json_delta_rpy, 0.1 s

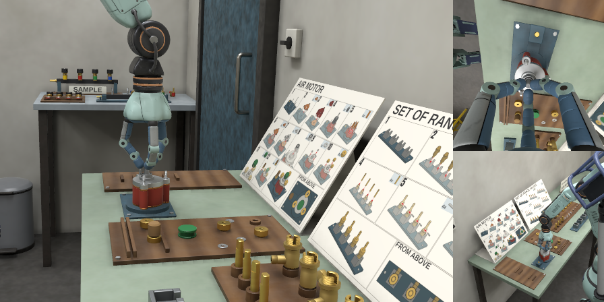R 361 28 93, 0 0 -100, 93 -36 0, 8, tips 0 -13 145, 10 6 143, -10 6 143. Base. Camera 225 -1052 364, 27 94 -22, 96 -26 4

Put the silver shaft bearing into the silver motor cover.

{"arm": {"position": {"x": -0.1, "y": -0.2, "z": 4.1}, "thumb": {"thumb_x": 0.0, "thumb_y": -1.5, "thumb_z": 0.2}, "index": {"index_x": 1.1, "index_y": 0.6, "index_z": 1.1}, "middle": {"middle_x": -1.1, "middle_y": 0.6, "middle_z": 1.1}}}
